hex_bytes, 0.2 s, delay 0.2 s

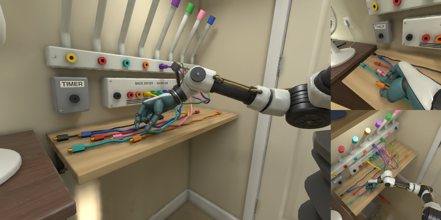R -67 153 475, -35 73 -59, -84 3 54, 12, tips 15 27 124, 15 66 125, 6 44 74, -9 40 66, -22 39 60. Base. Camera 979, 1 20 98, 100 -3 0

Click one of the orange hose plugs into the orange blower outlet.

7C98068547F57EB7E3E08800800800800800800800800800800800800800800800800800800
